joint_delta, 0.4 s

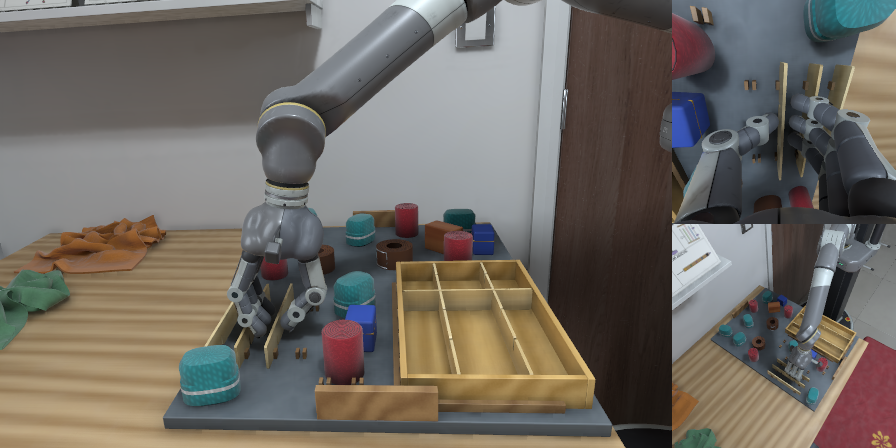R joints -21 68 5 58 -25 53 8, 764 297 62, 17 3 -99, 98 12 17, 14, tips 0 -20 176, 30 17 178, 0 17 178, -30 17 178. Torso joints 809. Camera 504 932 423, 23 -92 -31, -97 -22 -6

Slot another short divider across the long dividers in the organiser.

R499503500501501494503490t500505500i500495500m500494500r500493500
